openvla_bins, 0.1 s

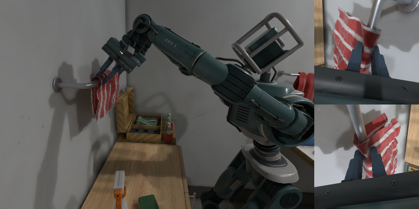R -169 -145 771, -69 72 7, 72 68 18, 17. L -179 -90 598, -69 68 23, -72 -67 -18, 18. Base. Camera 585, 3 -95 -30

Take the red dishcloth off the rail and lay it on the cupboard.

129 128 128 128 128 129 32 128 127 128 128 128 128 38 128 128 128
